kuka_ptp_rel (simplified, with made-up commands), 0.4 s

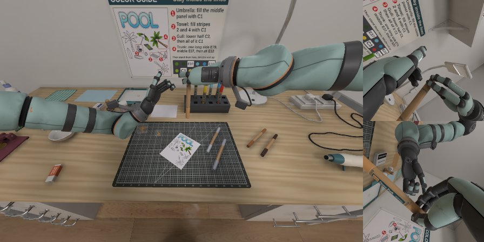R joints 141 69 -110 111 -6 -5 56, 633 -24 269, 88 29 -38, -26 96 12, 7, tips 13 30 104, 20 49 105, 5 50 104. L joints 123 58 -123 101 -60 -76 -51, 604 29 246, -23 -87 44, -97 20 -11, 0, tips 54 -80 67, 19 -57 82, 4 -59 87. Torso joints 88. Base. Head 0 23. Camera 276 0 429, 72 0 -69, 0 -100 0

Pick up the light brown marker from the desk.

R: PTP_REL {A1 -25.01, A2 -2.15, A3 30.28, A4 -10.45, A5 -10.18, A6 30.34, A7 -21.94}
R: GRIP(0.0)
L: PTP_REL {A1 0.04, A2 0.10, A3 -0.02, A4 0.14, A5 0.00, A6 -0.03, A7 -0.05}
